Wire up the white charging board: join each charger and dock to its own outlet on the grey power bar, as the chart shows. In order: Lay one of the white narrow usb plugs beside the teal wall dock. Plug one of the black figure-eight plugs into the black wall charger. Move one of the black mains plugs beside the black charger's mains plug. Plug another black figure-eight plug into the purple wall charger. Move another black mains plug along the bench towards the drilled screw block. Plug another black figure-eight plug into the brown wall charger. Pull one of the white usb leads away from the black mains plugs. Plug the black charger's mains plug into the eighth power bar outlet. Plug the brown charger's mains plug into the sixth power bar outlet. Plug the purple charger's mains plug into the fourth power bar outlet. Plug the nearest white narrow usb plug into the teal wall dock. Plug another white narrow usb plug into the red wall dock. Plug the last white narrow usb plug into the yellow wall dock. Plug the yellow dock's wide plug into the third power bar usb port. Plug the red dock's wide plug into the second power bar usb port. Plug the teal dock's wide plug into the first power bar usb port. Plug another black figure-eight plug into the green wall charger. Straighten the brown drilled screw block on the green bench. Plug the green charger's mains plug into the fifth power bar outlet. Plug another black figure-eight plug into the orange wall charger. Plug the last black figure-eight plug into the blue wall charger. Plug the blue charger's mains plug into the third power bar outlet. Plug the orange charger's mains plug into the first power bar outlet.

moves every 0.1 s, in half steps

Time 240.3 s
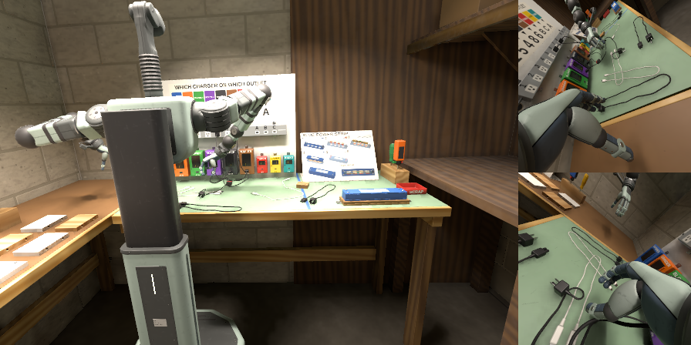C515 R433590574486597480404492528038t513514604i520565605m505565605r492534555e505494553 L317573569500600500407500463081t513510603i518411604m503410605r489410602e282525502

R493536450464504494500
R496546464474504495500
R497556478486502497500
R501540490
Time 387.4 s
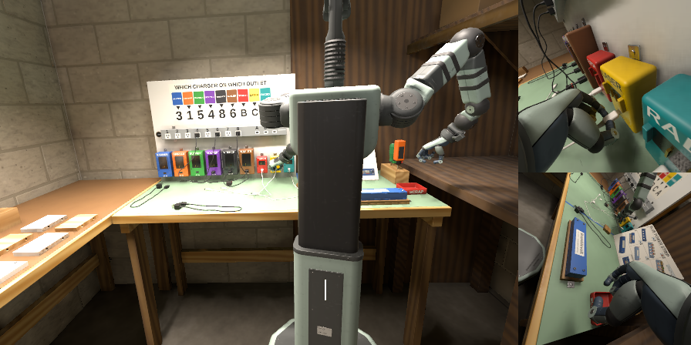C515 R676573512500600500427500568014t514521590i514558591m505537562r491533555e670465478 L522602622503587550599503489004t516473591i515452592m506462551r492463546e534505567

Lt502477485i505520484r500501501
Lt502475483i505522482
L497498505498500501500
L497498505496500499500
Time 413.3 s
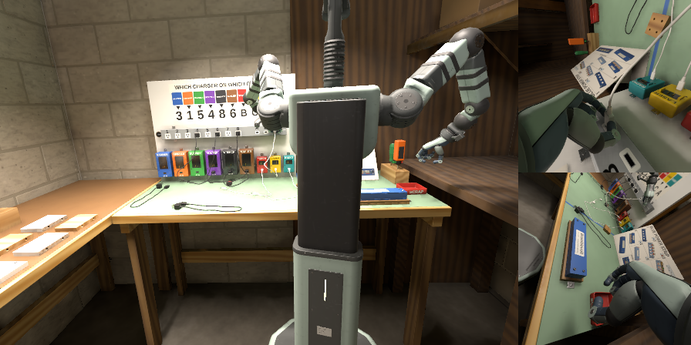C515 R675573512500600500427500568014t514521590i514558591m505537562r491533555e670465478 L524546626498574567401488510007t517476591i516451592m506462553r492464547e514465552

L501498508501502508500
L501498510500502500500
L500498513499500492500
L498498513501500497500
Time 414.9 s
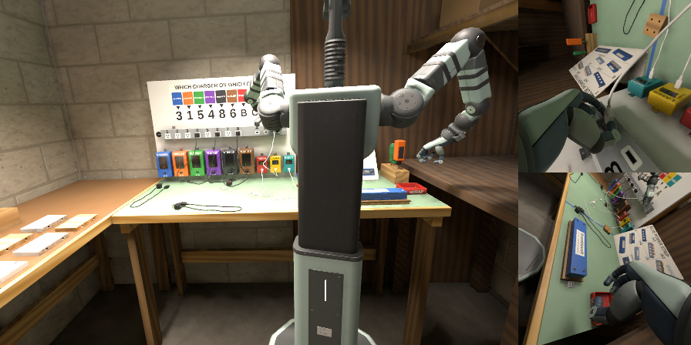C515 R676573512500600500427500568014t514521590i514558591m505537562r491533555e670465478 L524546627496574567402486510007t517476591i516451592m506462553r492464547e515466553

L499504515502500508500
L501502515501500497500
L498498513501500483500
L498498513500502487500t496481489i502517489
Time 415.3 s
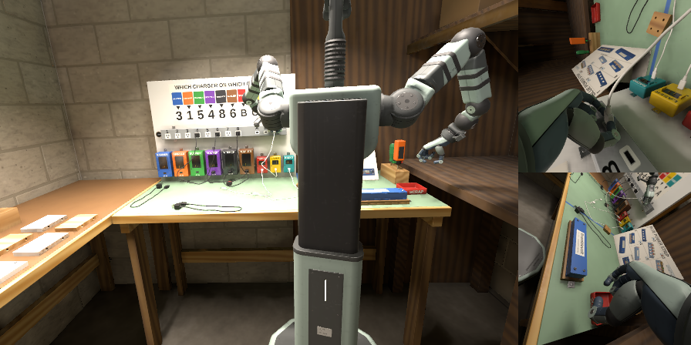C515 R676573512500600500427500568014t514521590i514558591m505537562r491533555e670465478 L524546627500574567401491510006t516475591i516450592m506462553r492464547e513466553

L500500513501502504500
hold
L502500512502500506500
hold
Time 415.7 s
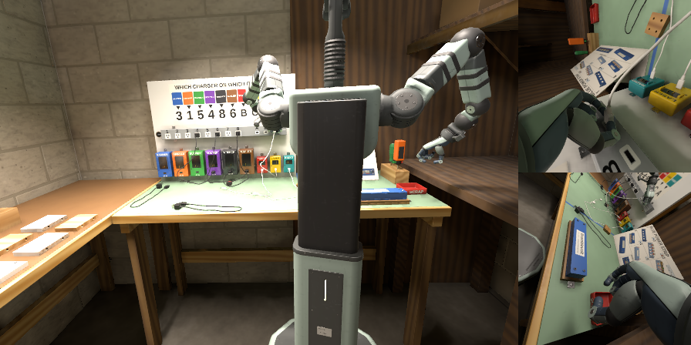C515 R676573512500600500427500568014t514521590i514558591m505537562r491533555e670465478 L524546627498574567401488510006t516475591i516450592m506462553r492464547e513466553

hold
L500500506t498486493i501513492
L501498502t499495498i500505498
Lt500501500i499500500
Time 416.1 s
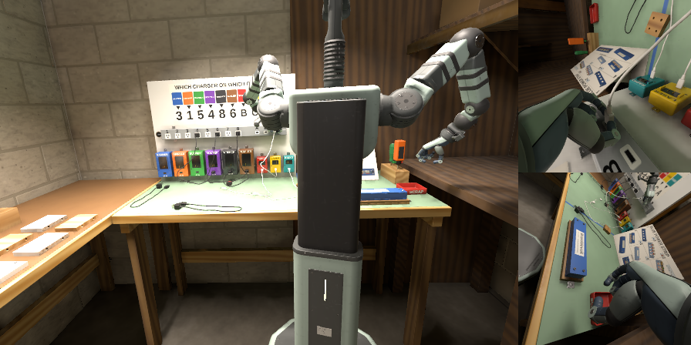C515 R675573512500600500427500568014t514521590i514558591m505537562r491533555e670465478 L524546627498574567401488510007t517475591i517450592m506462553r492464547e514465553

L500500500i499499500
Lt499501500
L499500498500500500500t499501500i500499500
L498500488496498493500t499503500i500497500
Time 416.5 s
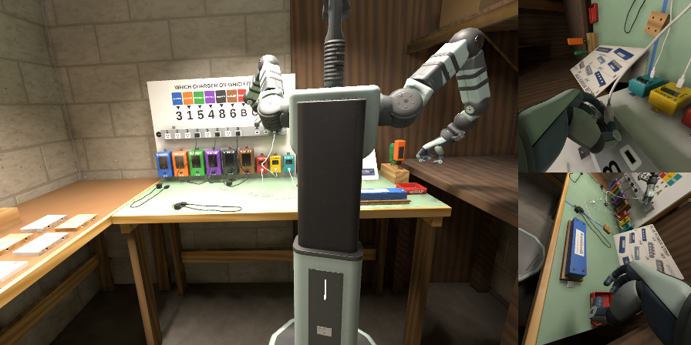C515 R676573513500600500427500568014t514521590i514558591m505537562r491533555e670465478 L524546628498574567401488510009t517477591i516449592m506462553r492464547e514465553

L497500478491494486500t498506499i499492499m500501503r500501502
L494502470490492482500t497506499i499493499m500501506r500502505
L493502471491494484500t498502500i498496500m500502506r500502506
L494502481494496489500t499498500m500501506r500502505
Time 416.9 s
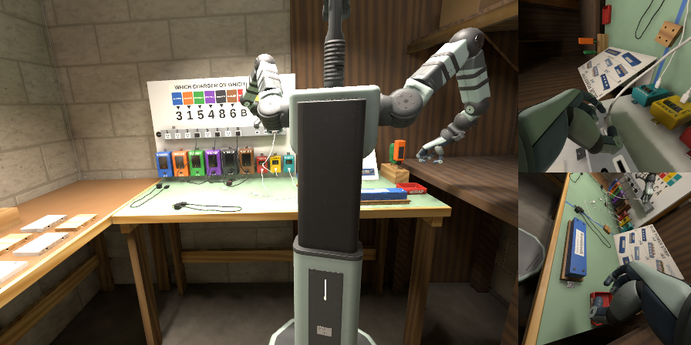C515 R675573512500600500427500568014t514521590i514558591m505537562r491533555e670465478 L523547622503578562400499506017t514482590i515442592m506464558r492466552e510464552

Lt500496500i499500500m500500504r500501504
hold
L500498500m500500502
Li500502500r500500501
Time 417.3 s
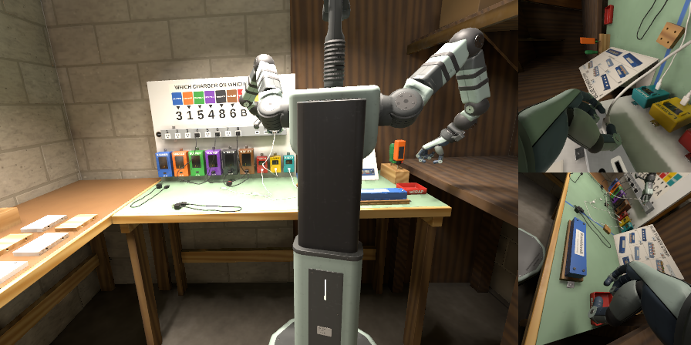C515 R676573513500600500427500568014t514521590i514558591m505537562r491533555e670465478 L523547622504579562400500505014t514479590i514442591m506463562r492467555e509465552

Lt500496500i501505500
L499498496498500501500
Lt500496500i501505500
Li500505500
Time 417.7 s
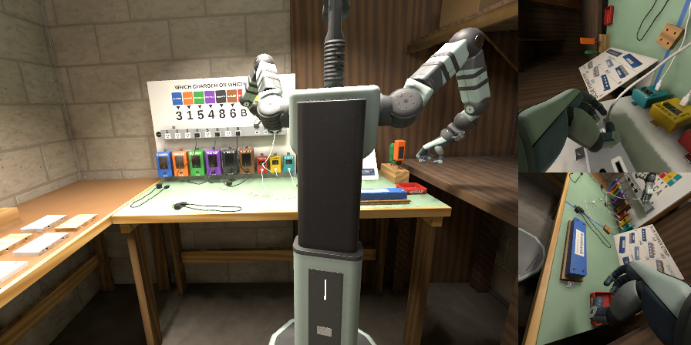C515 R675573512500600500427500568014t514521590i514558591m505537562r491533555e670465478 L523547622503579561400500506008t515476590i515447592m506464562r492467555e509464552

L497500499t500498500i500505500
Lt500498500i500505500
L499498503t500497500i501505500
L498498507t500499500i501505500
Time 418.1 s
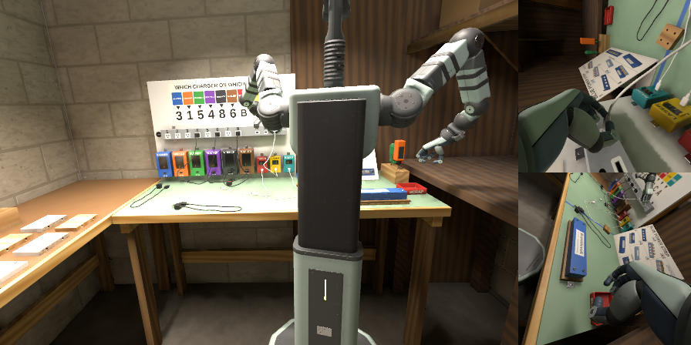C515 R675573512500600500427500568014t514521590i514558591m505537562r491533555e670465478 L523547622504579561400500506003t515474591i516453592m506464562r492467555e509465552

L497498509t500497498i500504498
L498498513t501486492i502511492m500500498r500499498
L497500516t503477485i504517486m500500497r500500497
L495500518t503475484i505519485
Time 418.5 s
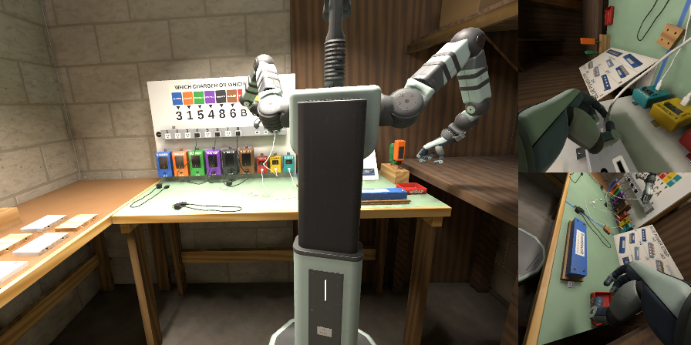C515 R676573512500600500427500568014t514521590i514558591m505537562r491533555e670465478 L524546622504580561400500506003t515474591i516453591m506464560r492466553e509465552

Lt503474483i505521485m500500497r500500498
Lm500500497r500500498
Lt503475483i505521484r500500498
Lm500500497r500500498
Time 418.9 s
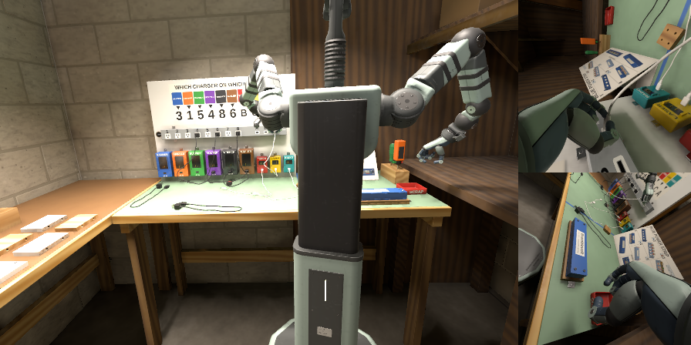C515 R676573512500600500427500568014t514521590i514558591m505537562r491533555e670465478 L524546622504580560400500506003t515474591i516453591m506464557r492466551e509466552

hold
Lm500500497r500500498
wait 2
L494506521m500499499r500499499
L493508523
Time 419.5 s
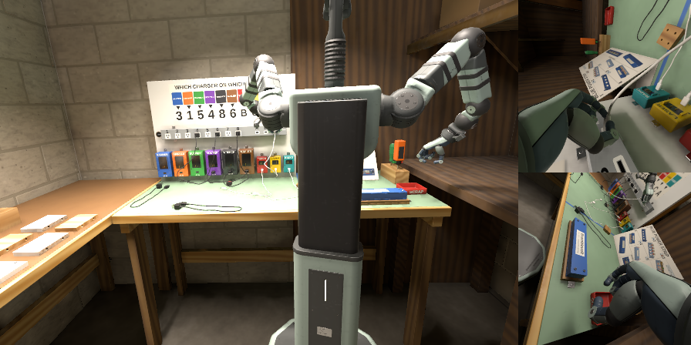C515 R676573512500600500427500568014t514521590i514558591m505537562r491533555e670465478 L523546622504580560400500506003t515474591i516453591m506464554r492466549e509466553

L492508526
L492506528
Lm500499499r500499499
hold
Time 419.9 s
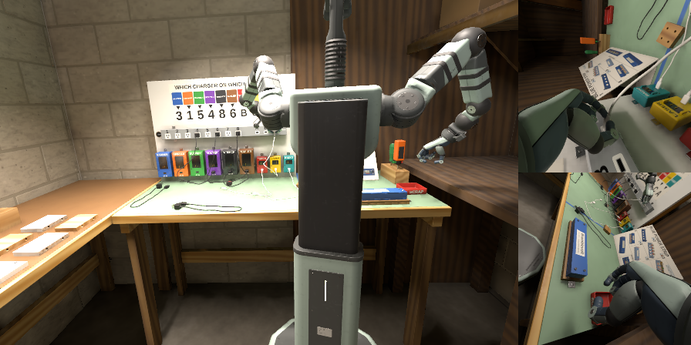C515 R676573512500600500427500568014t514521590i514558591m505537562r491533555e670465478 L523546624504579561400500506003t515474591i516453591m506463553r492465548e508467553

hold
hold
hold
hold
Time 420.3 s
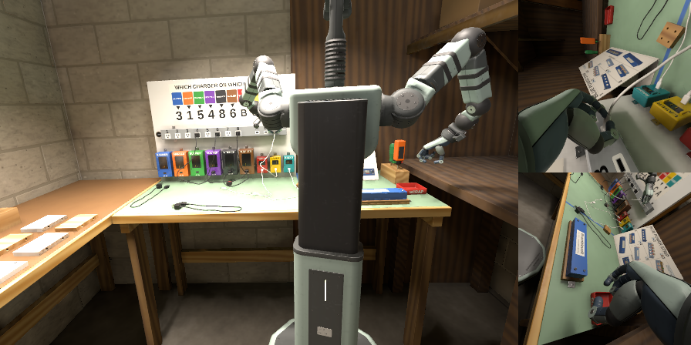C515 R676573512500600500427500568014t514521590i514558591m505537562r491533555e670465478 L523546624504579561400500506004t515474591i516453591m506462552r492464547e508467553

hold
hold
L497504509t501485492i502513492
L500502500t500498499i500502499
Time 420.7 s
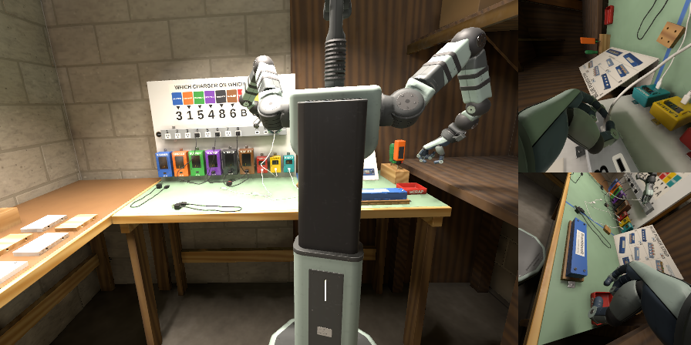C515 R676573512500600500427500568014t514521590i514558591m505537562r491533555e670465478 L523546623504579561400500506004t515474591i516453591m506462552r492464547e508466553

L499502498t500501500i500499500
L499498496
L498486486t500501500i500498501
L496474474t500502500i500498501
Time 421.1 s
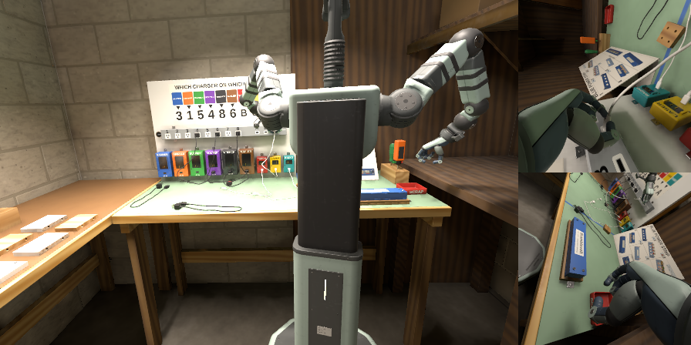C515 R676573513500600499427500568014t514521590i514558591m505537562r491533555e670465478 L523546623503579561400500506005t515475591i516453591m506462552r492464547e509464551

L486466464t500504499i499494500m500501503r500501502
L473462463t499505499i498491500m500502506r500501504
L458470467t499506500i498490500m500501507r500502505
L450482476t499503500m500501506r500501505
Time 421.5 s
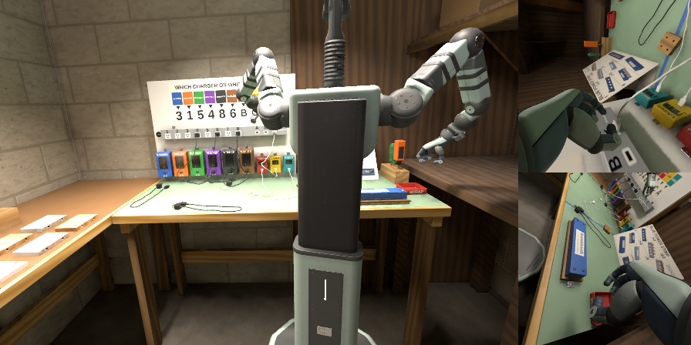C515 R676573512500600500427500568014t514521590i514558591m505537562r491533555e670465478 L519539616503579561400500505014t515480591i515444591m506464558r492466551e507459546

L464492486m500500504r500500504
Lr500500503
Lm499500502
hold
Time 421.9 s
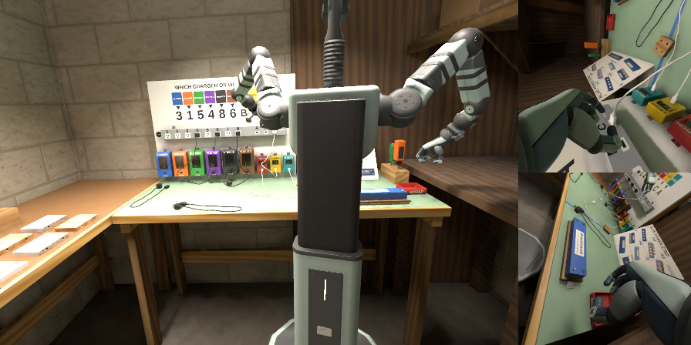C515 R675573513500600500427500568014t514521590i514558591m505537562r491533555e670465478 L514538615504579561400500506017t514481591i514441591m506464562r492466555e505458545

hold
hold
L497498497
hold
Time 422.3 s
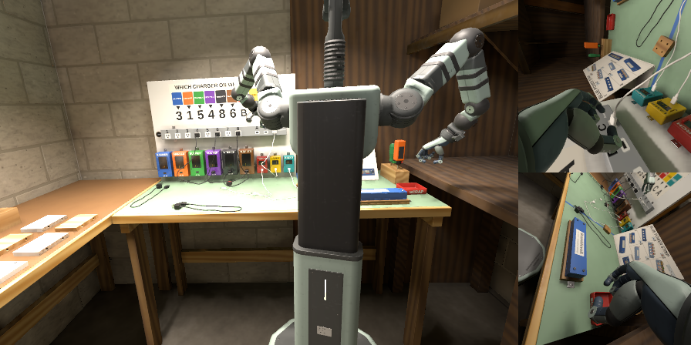C515 R676573512500600500427500568014t514521590i514558591m505537562r491533555e670465478 L514538615503579561400500505017t514481591i514441591m505464562r492466555e505458545

hold
hold
L482488464500498500500
L464480430498494501500
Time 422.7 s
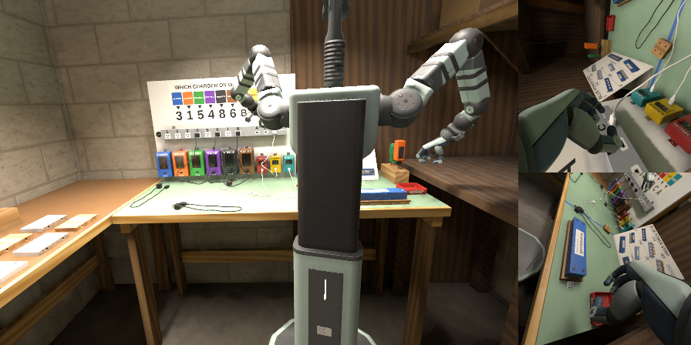C515 R676573513500600500427500568014t514521590i514558591m505537562r491533555e670465478 L512537611503579561400500504017t514481591i514441591m505464562r492466555e505457543

L449480409497492499500
L439490404496490499500
L432504408493486498500
L428518416491484499500e477490476
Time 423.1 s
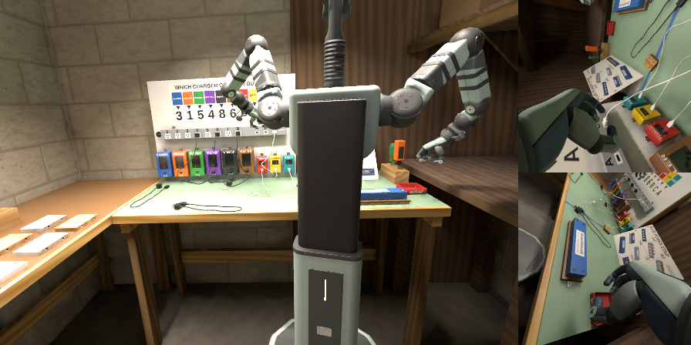C515 R675573512500600500427500568014t514521590i514558591m505537562r491533555e670465478 L500535591498581558400501496017t514481591i514441591m505464562r492466555e502450533

L425536426491480499500e468502492
L422550435491478499500
L421560444489476497500
L421568452489476497500
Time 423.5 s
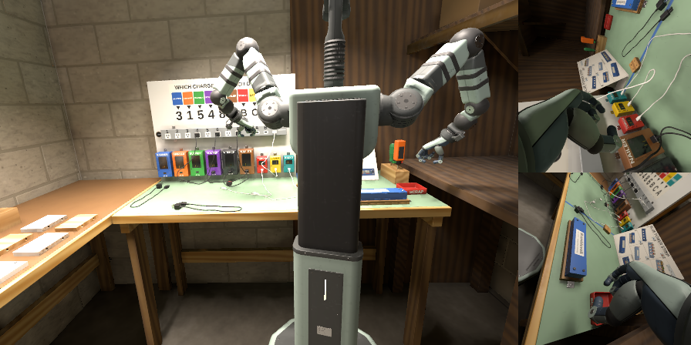C515 R676573513500600500427500568014t514521590i514558591m505537562r491533555e670465478 L484546578491585552402502480017t514481591i514441591m505464562r492466555e493452532

L421574458489474497500
L424578466489472497500
L425580476488470495500
L425584484488470495500
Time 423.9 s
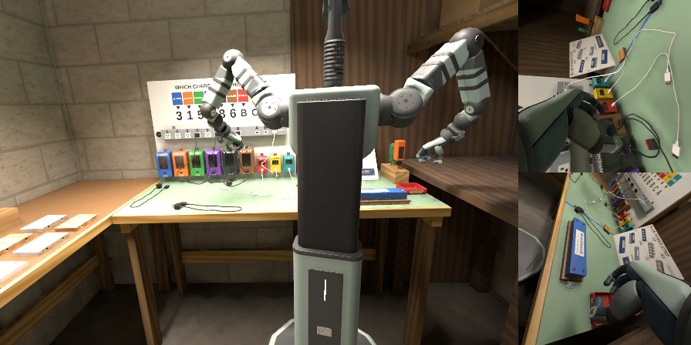C515 R675573513500600500427500568014t514521590i514558591m505537562r491533555e670465478 L468563572484589542408502460017t514481591i514441591m505464562r492466555e478462535

L429586494488470495500
L433590501488468495500
L437592506488466495500
L442594510490468495500
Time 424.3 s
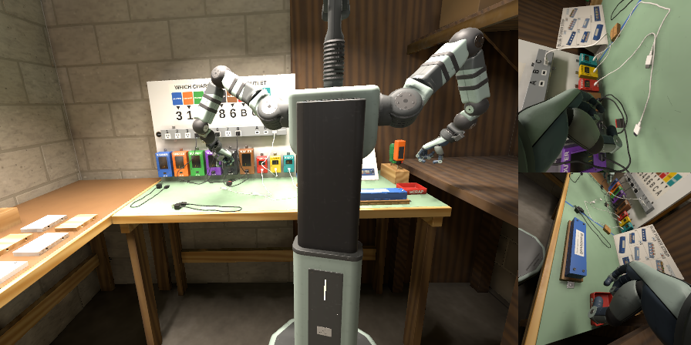C515 R675573513500600500427500568014t514521590i514558591m505537562r491533555e670465478 L454582572479593529420501440017t514481591i514441591m505464562r492466555e465476537

L455598510492474494500
L468598512494480496500
L479580526497488497500
L486556536498494501500
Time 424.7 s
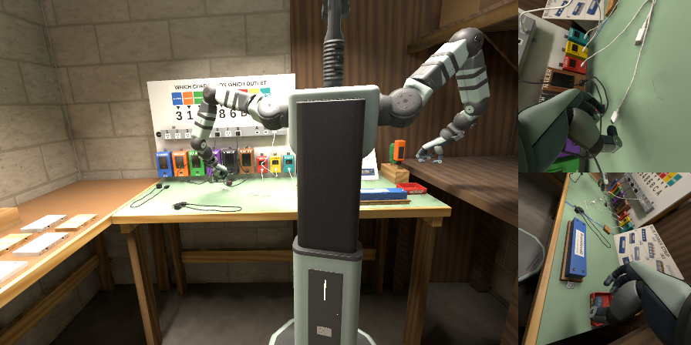C515 R675573513500600500427500568014t514521590i514558591m505537562r491533555e670465478 L447600576479595523427501431017t514481591i514441591m505464562r492466555e455492536

L496526527
L501506510
L502498499
hold
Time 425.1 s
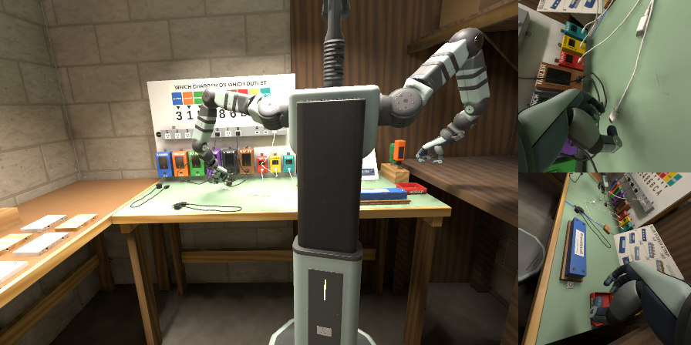C515 R675573513500600500427500568014t514521590i514558591m505537562r491533555e670465478 L447603579478595522428500431017t514481591i514441591m505464562r492466555e454496536

hold
hold
L501498497
L504498499
hold
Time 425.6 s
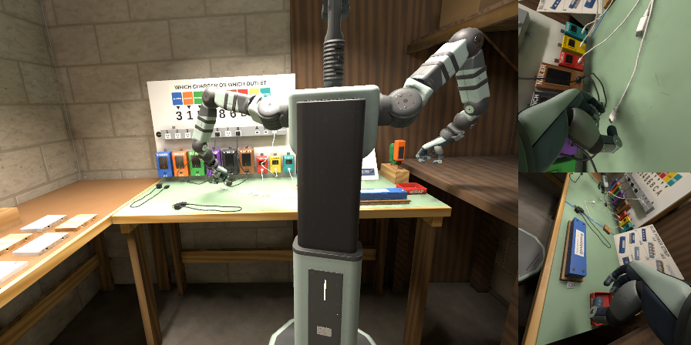C515 R675573513500600500427500568014t514521590i514558591m505537562r491533555e670465478 L447603579478595522428500431017t514481591i514441591m505464562r492466555e454496536

hold
hold
L504510505511500509500
L506522513521498518500
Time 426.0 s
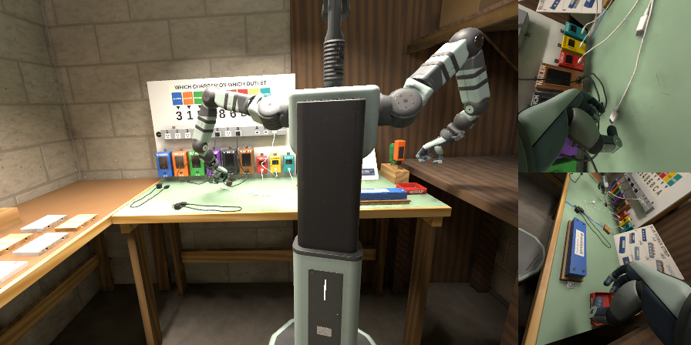C515 R675573513500600500427500568014t514521590i514558591m505537562r491533555e670465478 L447604580476594525428500431017t514481591i514441591m505464562r492466555e454496536

L507526516527498525500
L507524516528498527500
L507526516528500527500
L506526517525500524500
